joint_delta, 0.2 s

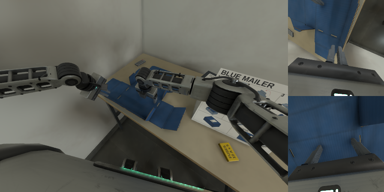R joints 70 -4 -94 65 60 -80 94, 473 66 816, 20 -7 -98, -34 -94 0, 93. L joints 55 79 -73 128 59 -57 -56, 398 280 897, 41 -15 -90, -85 30 -44, 10. Torso joints 426. Base. Head 12 52. Camera 111 15 1293, 61 13 -78, 20 -98 0

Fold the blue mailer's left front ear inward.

R488496493485497515492500 L483543493496514542459501 T499 B500500500 E500499
